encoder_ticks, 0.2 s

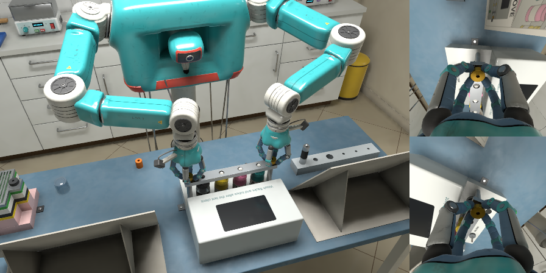R joints 72 29 -74 90 77 -85 -86, 447 -74 153, 0 0 -100, -94 34 0, 24, tips 0 -18 124, 19 0 124, 0 19 124, -18 0 124. L joints 70 47 -77 100 -99 80 115, 447 181 155, 0 0 -100, 67 75 0, 24, tips 0 18 124, 19 0 124, 0 -19 123, -19 0 123. Torso joints 589. Base. Camera 1069 -171 838, -74 18 -65, 25 97 -2
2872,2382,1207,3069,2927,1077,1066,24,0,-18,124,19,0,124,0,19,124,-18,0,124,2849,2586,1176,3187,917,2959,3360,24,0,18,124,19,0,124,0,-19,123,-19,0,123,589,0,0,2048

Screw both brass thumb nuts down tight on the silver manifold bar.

2860,2379,1221,3069,2916,1066,1245,5,0,0,112,-7,0,106,0,-6,107,8,0,106,2858,2586,1163,3189,923,2950,3167,8,0,15,121,11,0,121,0,-13,121,-12,0,121,589,0,0,2048
